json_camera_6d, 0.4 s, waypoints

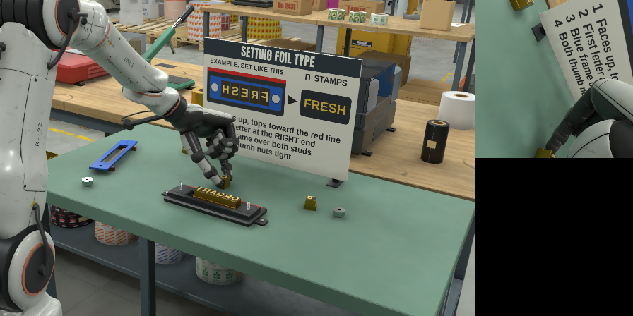R -35 42 1306, 43 90 6, 50 -29 81, 11, tips 21 43 176, 22 86 178, 10 63 89, -14 60 80, -31 59 72. Base. Camera 553, 4 -93 -37
{"arm": {"position": [-0.035, 0.042, 1.306], "rotation": [-0.752, 0.319, 0.576, 0.500, -0.293, 0.815], "gripper": 0.011, "thumb": [0.021, 0.043, 0.176], "index": [0.022, 0.086, 0.178], "middle": [0.010, 0.063, 0.089], "ring": [-0.014, 0.060, 0.080], "little": [-0.031, 0.059, 0.072]}, "base": [0.000, 0.000, 0.000]}

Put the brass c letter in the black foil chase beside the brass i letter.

{"arm": {"position": [-0.035, 0.042, 1.306], "rotation": [-0.752, 0.319, 0.576, 0.500, -0.293, 0.815], "gripper": 0.021, "thumb": [0.021, 0.036, 0.176], "index": [0.021, 0.097, 0.178], "middle": [0.009, 0.061, 0.100], "ring": [-0.014, 0.057, 0.089], "little": [-0.030, 0.056, 0.080]}, "base": [0.000, 0.000, 0.000]}
